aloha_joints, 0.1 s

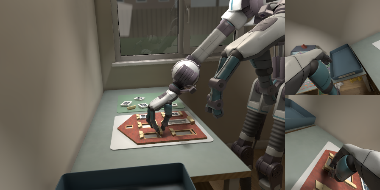R joints 46 18 -64 91 6 -83 72, 678 40 49, 3 -1 -100, 98 -20 3, 6, tips 21 45 153, 30 71 154, 6 72 154. L joints 32 58 -15 103 52 -73 19, 674 483 293, 2 0 -100, -100 0 -2, 119, tips 21 13 152, 30 -130 154, 6 -130 154. Torso joints 570. Base. Camera 977 780 418, -28 -92 -26, -95 30 -5
[0.563, 1.020, -0.255, 1.792, 0.904, -1.279, 0.336, 1.00, 0.021, 0.013, 0.152, 0.030, -0.130, 0.154, 0.006, -0.130, 0.154, 0.811, 0.311, -1.121, 1.596, 0.111, -1.449, 1.264, 0.05, 0.021, 0.045, 0.153, 0.030, 0.071, 0.154, 0.006, 0.072, 0.154, 0.570, 0.000, 0.000, 0.000]

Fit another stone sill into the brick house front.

[0.563, 1.020, -0.255, 1.792, 0.904, -1.279, 0.336, 1.00, 0.021, 0.013, 0.152, 0.030, -0.130, 0.154, 0.006, -0.130, 0.154, 0.809, 0.309, -1.121, 1.594, 0.108, -1.450, 1.268, 0.00, 0.023, 0.063, 0.147, 0.029, 0.060, 0.151, 0.006, 0.067, 0.152, 0.570, 0.000, 0.000, 0.000]
